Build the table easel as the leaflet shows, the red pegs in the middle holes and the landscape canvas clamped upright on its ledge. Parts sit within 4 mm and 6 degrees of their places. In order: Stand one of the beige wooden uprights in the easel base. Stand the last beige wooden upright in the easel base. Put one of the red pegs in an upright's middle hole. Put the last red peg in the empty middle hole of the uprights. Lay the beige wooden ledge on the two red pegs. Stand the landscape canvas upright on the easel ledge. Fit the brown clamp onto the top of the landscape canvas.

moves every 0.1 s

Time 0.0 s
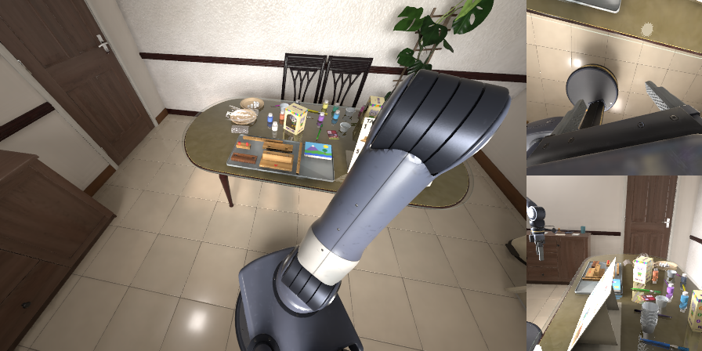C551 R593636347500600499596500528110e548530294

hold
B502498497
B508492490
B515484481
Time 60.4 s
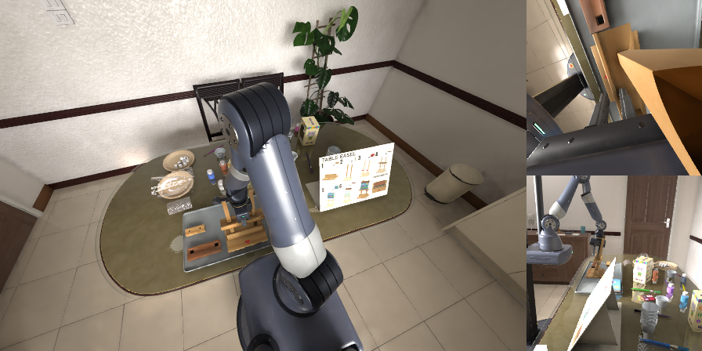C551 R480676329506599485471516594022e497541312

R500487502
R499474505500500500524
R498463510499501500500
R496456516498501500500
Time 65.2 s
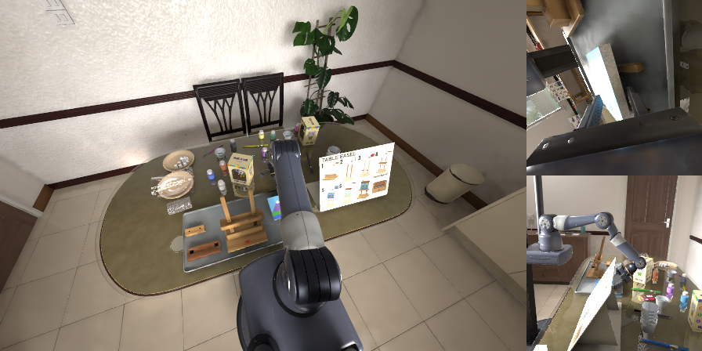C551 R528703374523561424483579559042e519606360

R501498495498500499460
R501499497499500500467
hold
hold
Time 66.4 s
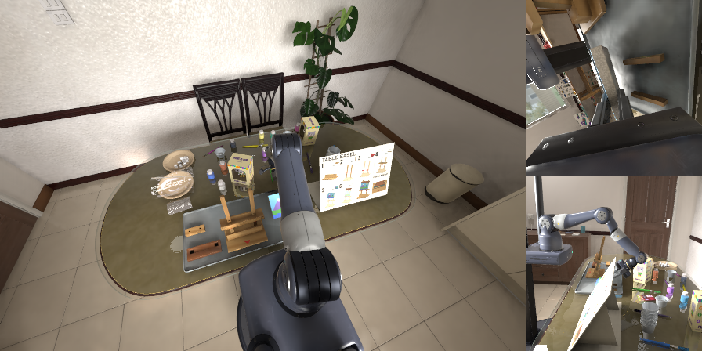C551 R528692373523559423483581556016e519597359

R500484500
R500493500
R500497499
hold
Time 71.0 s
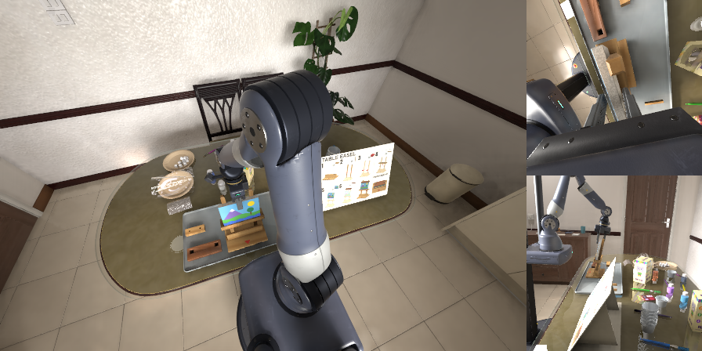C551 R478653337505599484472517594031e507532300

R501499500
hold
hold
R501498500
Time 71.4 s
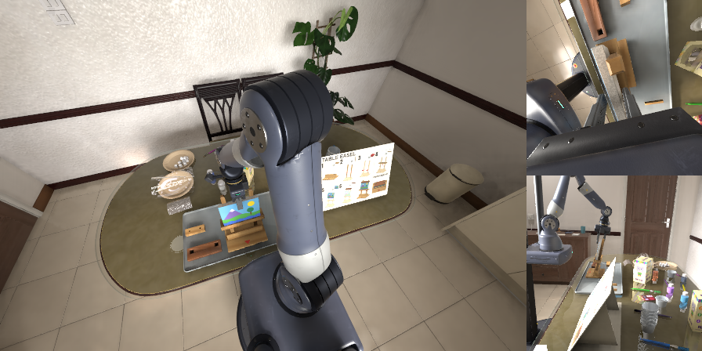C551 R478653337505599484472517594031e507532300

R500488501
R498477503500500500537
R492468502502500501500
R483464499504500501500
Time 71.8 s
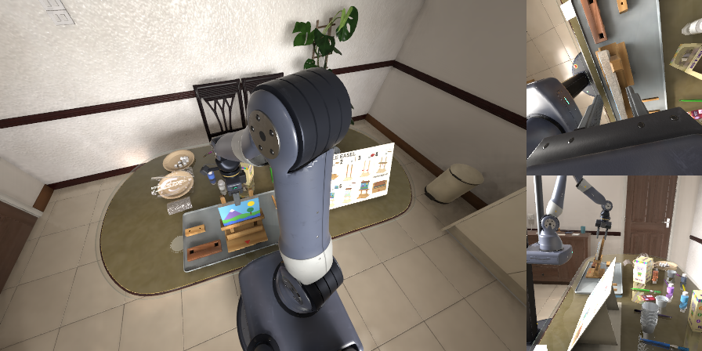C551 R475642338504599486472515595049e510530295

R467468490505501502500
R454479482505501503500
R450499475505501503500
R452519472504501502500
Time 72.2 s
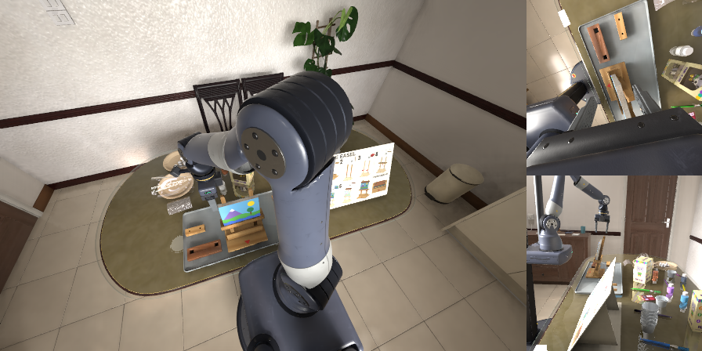C551 R455637330501600494473506596068e508529289

R460536471503500502500
R467547473502500502500
R475553476502500501500
R480556478
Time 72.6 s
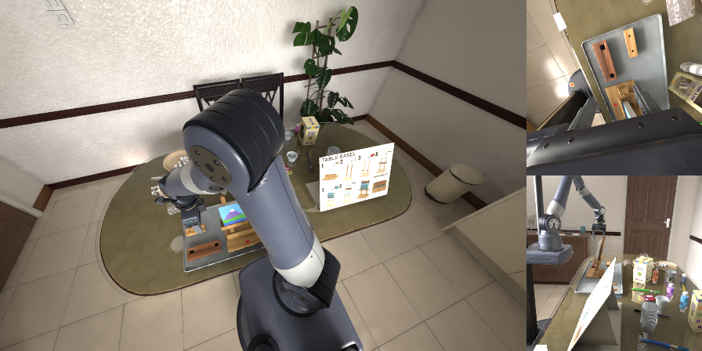C551 R441657319500600498473502596068e492535292

R485558480501500501500
R489561483
R492560486
R495558489501499500500
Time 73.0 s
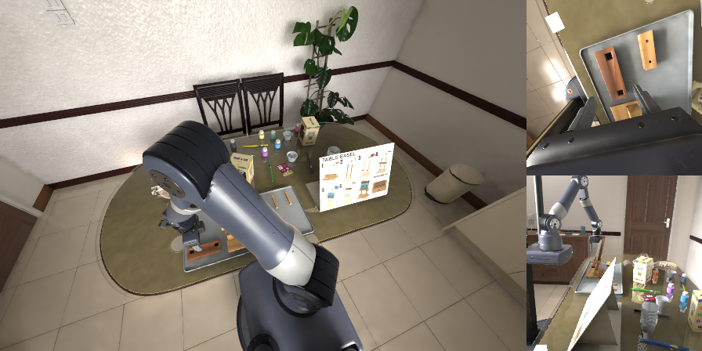C551 R436683312500600499472501596068e473548296

R498550492
R500541495
R501528498500500500500
R502518500
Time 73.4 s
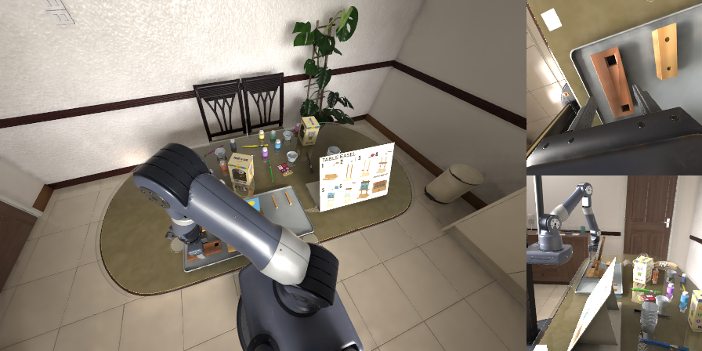C551 R435700310501600499472501596068e461561299

R501510500
R501504500
hold
R501500500
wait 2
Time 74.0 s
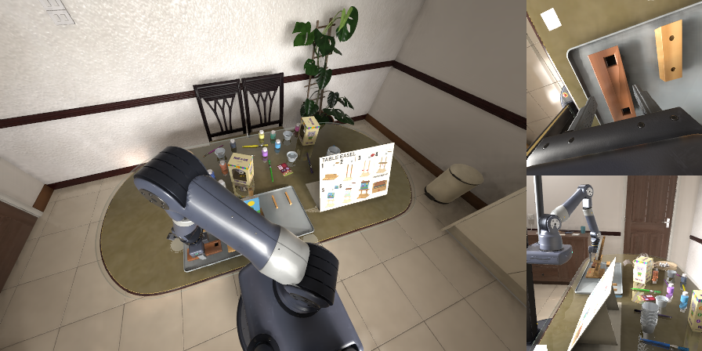C551 R435702311501600499472501596068e459563300

hold
R500508501
R500517502501499501500
R501519501
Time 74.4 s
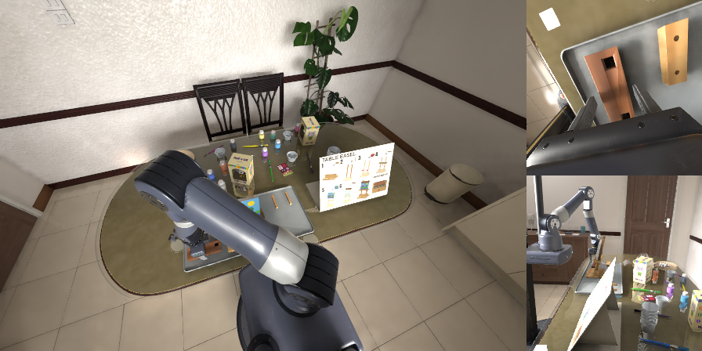C551 R435707311500600500471500596068e457566301

R501514500500500500460
R501509500500500500460
R501504500500500500460
R501501500500500500460
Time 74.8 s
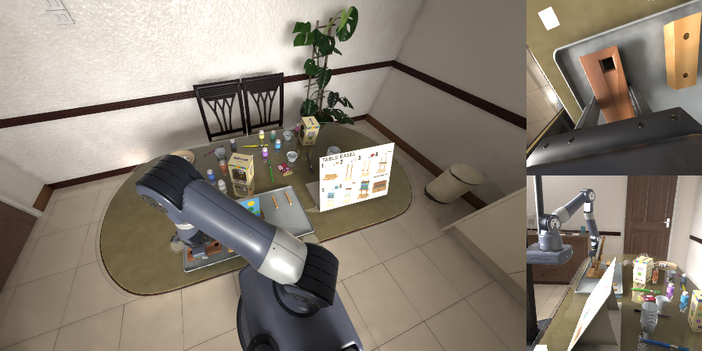C551 R435710311500600500471500596052e455570302

R501500500500500501490
R501500500500500501490
R501500500500500500490
hold
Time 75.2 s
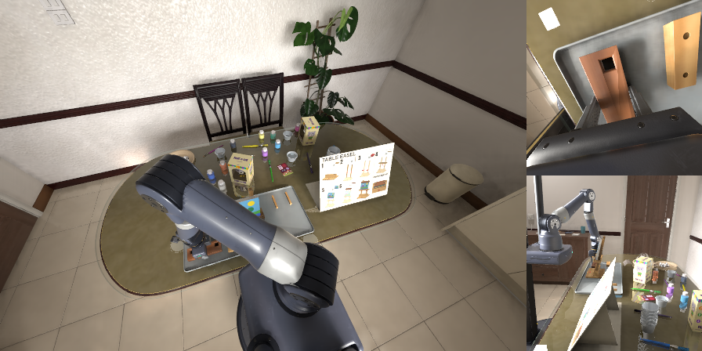C551 R435710311500600500471500596051e455570302

hold
hold
R500489500
R500479500
R501471500
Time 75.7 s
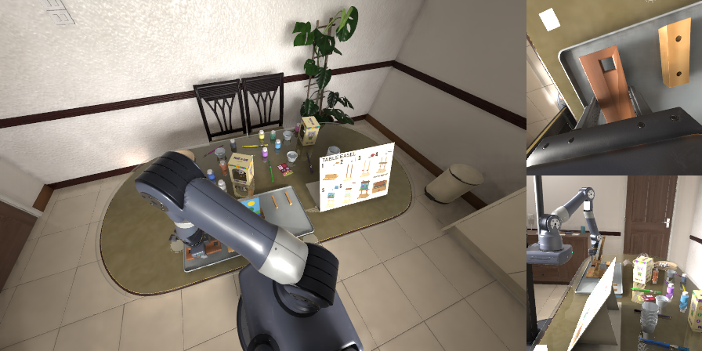C551 R435707311500600500471500596051e458566301

R502468500
R501475500499499499500
R501486500
R500494500500500500500
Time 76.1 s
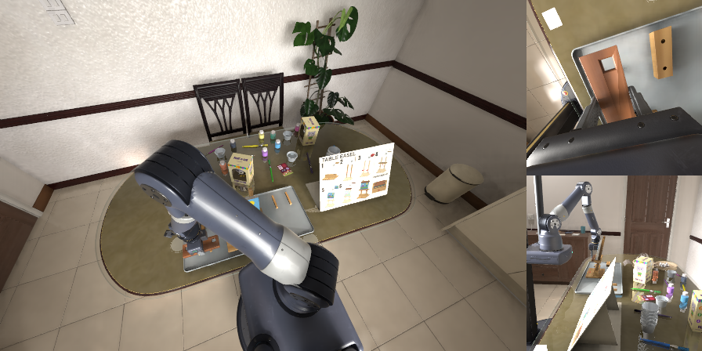C551 R435696311501600499470501595051e463559299

hold
hold
R500487501
R499472502499499499500
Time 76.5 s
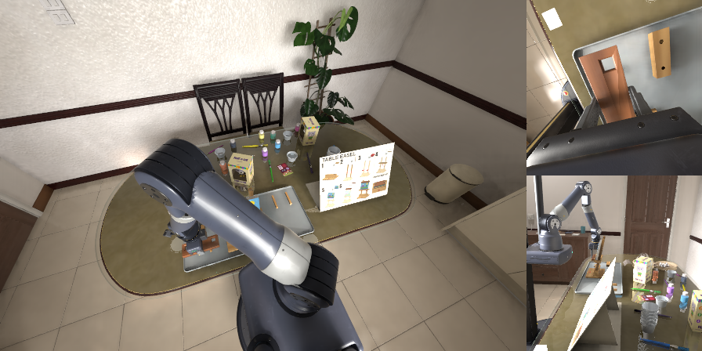C551 R435693311500600500471501596051e464557298

R498459504
R498450507499500499500
R499443509499500499500
R501439511498499499500
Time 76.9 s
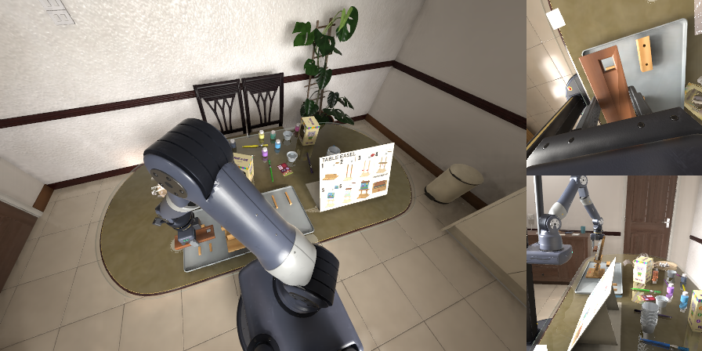C551 R434672314502600498470502595051e476544295

R504437513498499499500
R508439516498500499500
R514440519498500499500
R520444521497500498500
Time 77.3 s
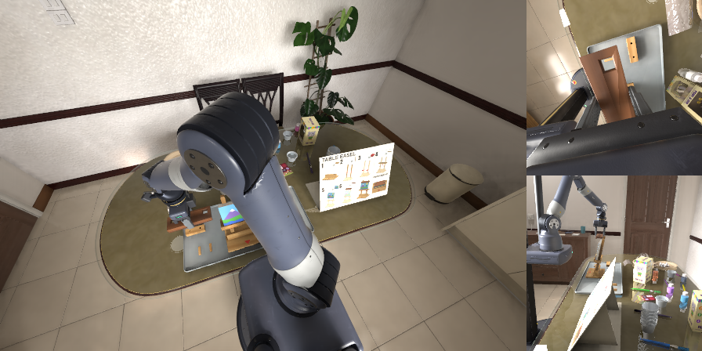C551 R437645321503600495469506595051e492534291

R528449525497500498500
R536457528497501498500
R545470530496501499500
R552483531496501499500
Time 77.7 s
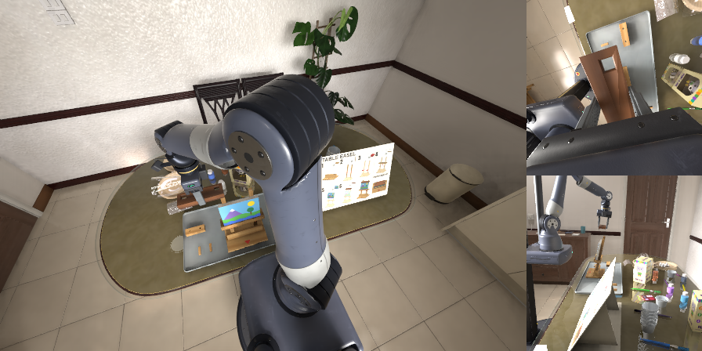C551 R452627333505599489470511595051e506529290

R554499529496501499500
R550512524497500499500
R540521517497500499500
R528525509
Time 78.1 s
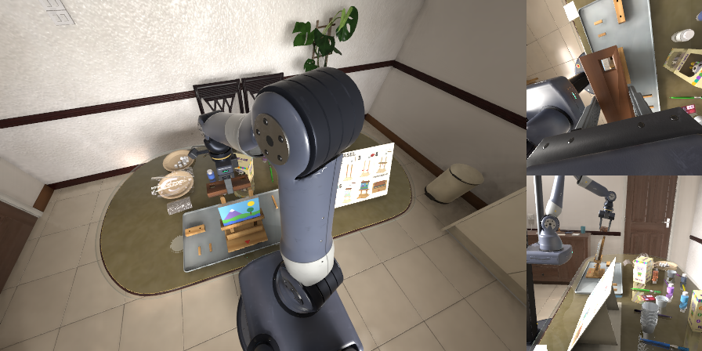C551 R472630342505599484471517594051e511529293

R515523503499500500500
R505517499
R501510498
R501505498
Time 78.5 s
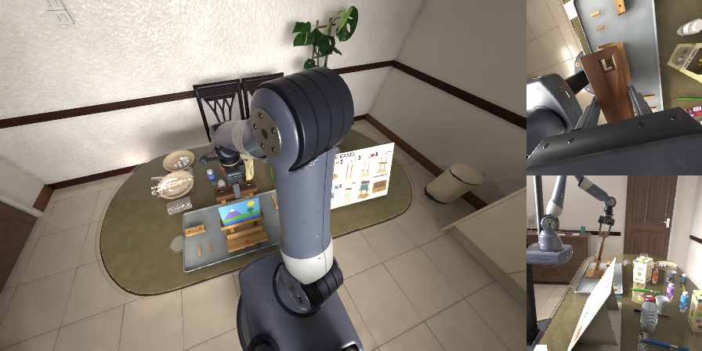C551 R476637343505598482471518594051e510530296

hold
hold
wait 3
R502502498
R502504497
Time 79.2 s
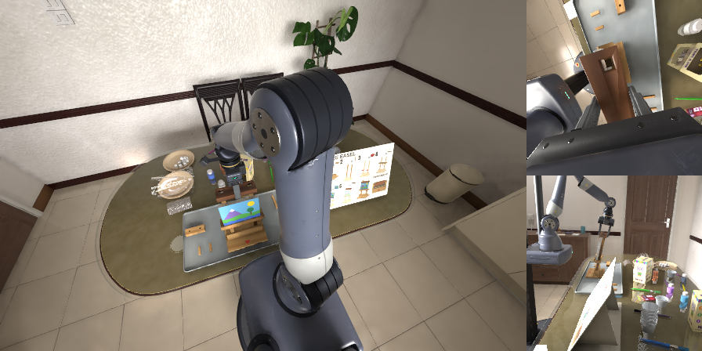C551 R476639342505598483471518594051e510530296

R502505497
R501506498499500499500
R501507498
R501509498
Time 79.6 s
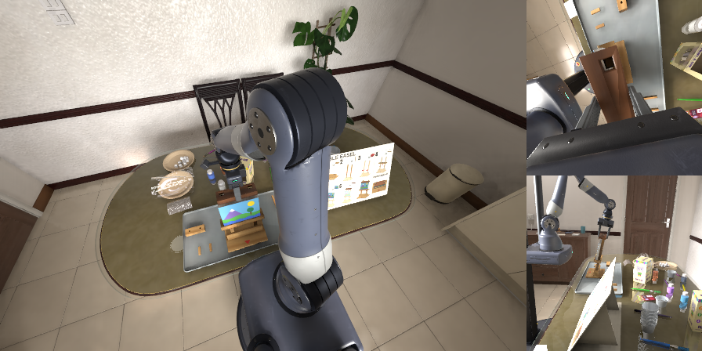C551 R477642341506598482471519594051e509531298

R502512497
R502515497
R502513497
R501510498
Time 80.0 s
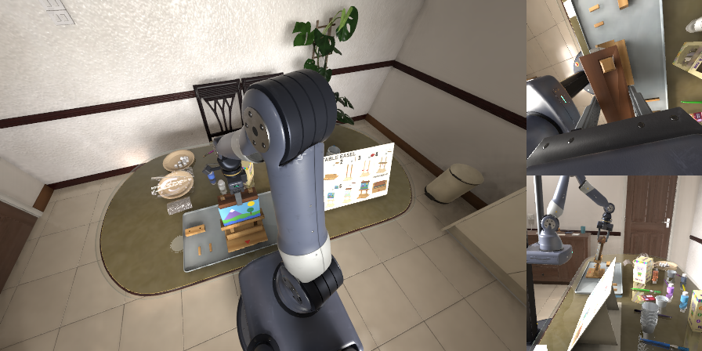C551 R477648340506598482471519594051e508532300

hold
hold
hold
R501500499501500500516
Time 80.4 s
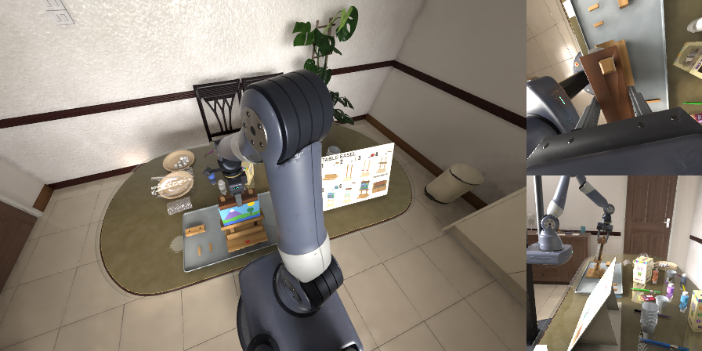C551 R477649340506598482471519594051e507532301

hold
hold
R501499500
hold
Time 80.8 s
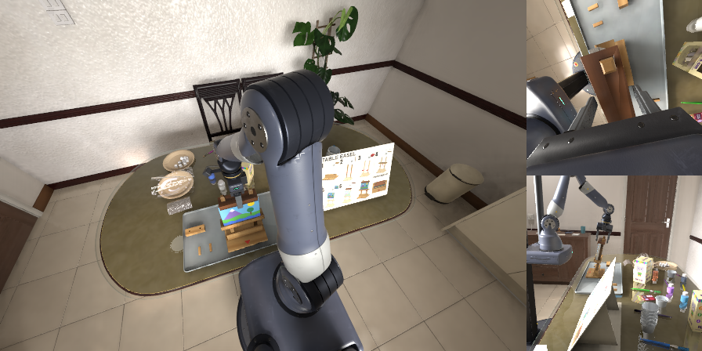C551 R477649340506598483471518594067e507532300

hold
hold
R501489502
R501477502
R505473495
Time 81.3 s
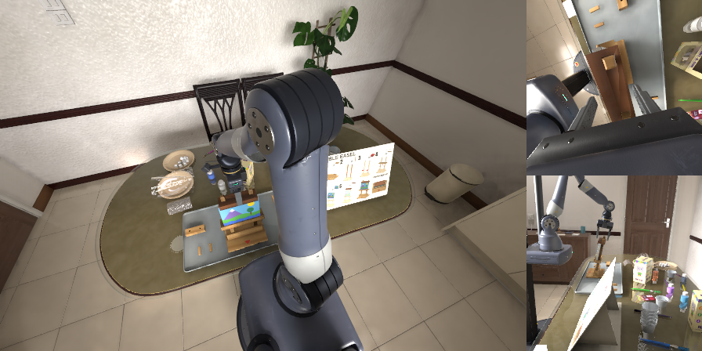C551 R477643340506598483471518594067e509531298

R511474485
R519477473
R524481464
R525484463
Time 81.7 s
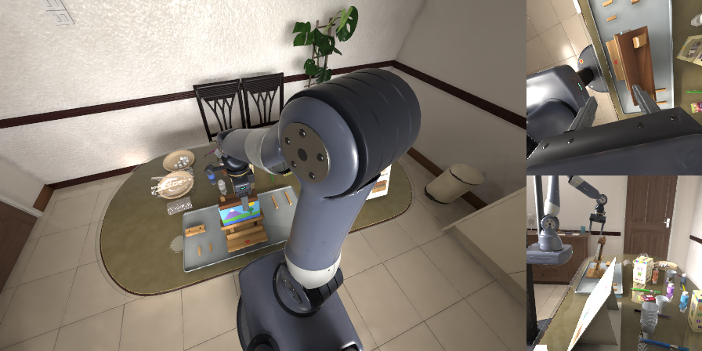C551 R485633328506598483471518594067e518526284

R522486467499499500500
R516490477
R510494485499500500500
R505496492
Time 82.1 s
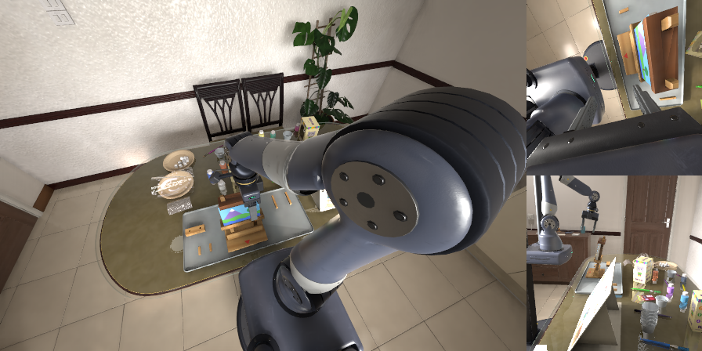C551 R491630319506598482471519594067e527525272

R503498497
hold
R501500500
hold
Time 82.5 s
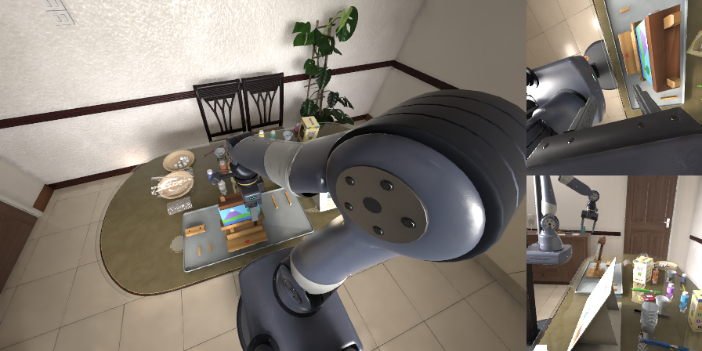C551 R492629318506598482471519594067e527525271

hold
hold
hold
hold
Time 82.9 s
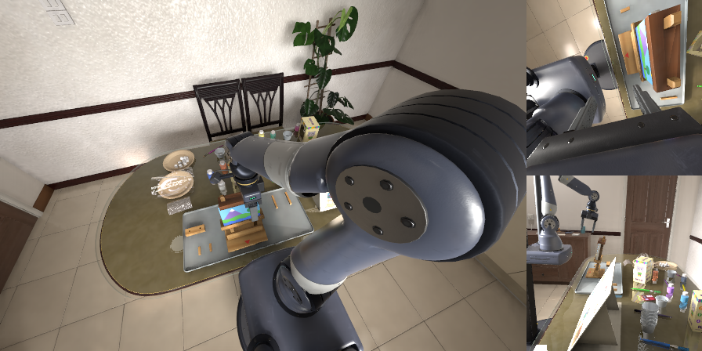C551 R492629318506598482471519594067e527525271

R500500500
hold
hold
hold
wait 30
done
